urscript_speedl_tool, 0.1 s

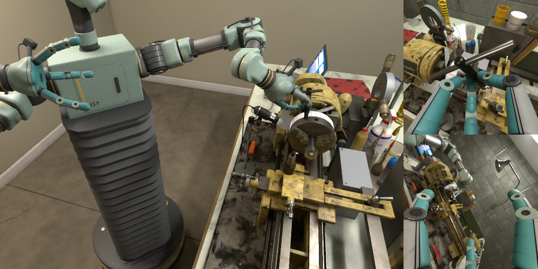R -284 298 584, 97 7 23, 23 -44 -87, 142, tips 0 -82 147, 71 41 147, -71 41 147. L 319 479 727, 82 57 4, 36 -45 -82, 5, tips 0 22 144, 4 -2 147, -5 -1 146. Camera 930, -1 64 77, 100 1 0

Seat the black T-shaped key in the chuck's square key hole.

speedl(in_tool([0.000, 0.000, 0.000, 0.00, 0.00, 0.00]), a=5) # right
rq_move(0) # right
set_thumb([0.000, 0.000, 0.000]) # right
set_index([0.000, 0.000, 0.000]) # right
set_middle([0.000, 0.000, 0.000]) # right
speedl(in_tool([0.063, -0.043, 0.093, -0.34, 0.04, 0.98]), a=5) # left
rq_move(184) # left
set_thumb([0.000, 0.000, 0.000]) # left
set_index([0.000, 0.000, 0.000]) # left
set_middle([0.000, 0.000, 0.000]) # left
